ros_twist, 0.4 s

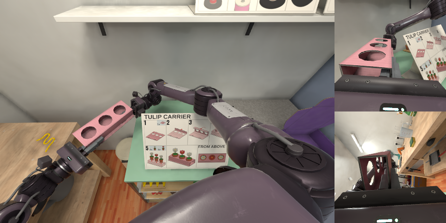R 557 -50 1093, -23 97 4, 23 10 -97, 3. L 480 55 1106, 38 -92 0, -90 -37 -23, 3. Base. Head -32 47. Camera 124 -41 1544, 57 -35 -74, -52 -85 0

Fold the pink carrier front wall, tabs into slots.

right_twist: {linear: {x: 0.000, y: 0.000, z: 0.000}, angular: {x: 0.00, y: 0.00, z: 0.00}}
right_gripper: {position: 0.000}
left_twist: {linear: {x: -0.020, y: -0.008, z: -0.014}, angular: {x: 0.00, y: 0.00, z: 0.00}}
left_gripper: {position: 0.000}
cmd_vel: {linear: {x: 0.000, y: 0.000}, angular: {z: 0.000}}
head: {pan: 0.00, tilt: 0.00}
